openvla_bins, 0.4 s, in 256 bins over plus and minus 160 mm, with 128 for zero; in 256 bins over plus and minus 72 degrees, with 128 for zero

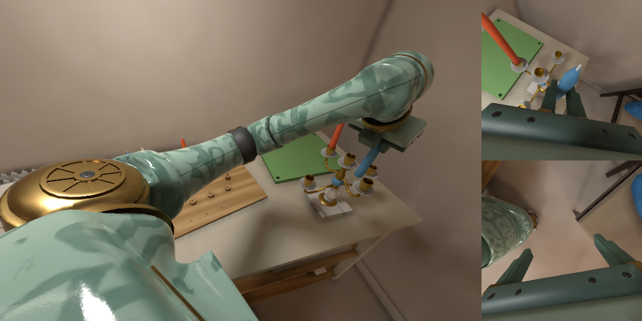R 441 622 229, 0 75 66, 97 17 -19, 110. L 329 -37 416, 54 34 77, 53 56 -63, 17. Base. Head 50 41. Camera 1391, 0 -75 -66

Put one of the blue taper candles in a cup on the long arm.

128 128 128 128 128 128 255 200 134 133 130 134 127 26 128 128 128 128 128
